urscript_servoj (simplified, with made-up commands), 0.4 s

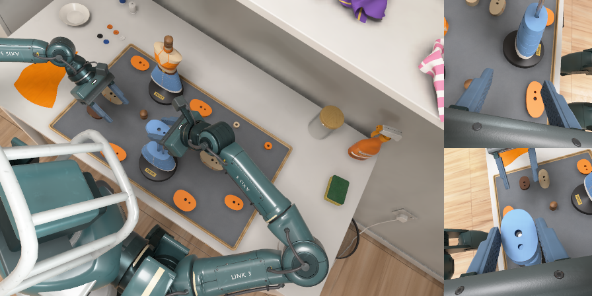R joints 128 47 -105 121 -43 47 -25, 349 -17 296, 1 71 -71, 100 -2 -1, 47. L joints 115 70 -112 123 -49 54 -52, 368 148 184, 0 -71 -71, -100 0 0, 65. Torso joints 326. Base. Camera 60 -212 1074, 40 4 -92, 51 -84 18
right: servoj([2.2427, 0.8178, -1.8286, 2.1145, -0.7501, 0.8197, -0.4354])
right: rq_move(147)
left: servoj([2.0017, 1.2301, -1.9564, 2.1460, -0.8518, 0.9439, -0.9020])
left: rq_move(105)
set_torso([0.326])
set_base([0.000, 0.000, 0.0000])

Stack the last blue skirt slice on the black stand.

right: servoj([2.2246, 0.8232, -1.8406, 2.1289, -0.7678, 0.7979, -0.4388])
right: rq_move(156)
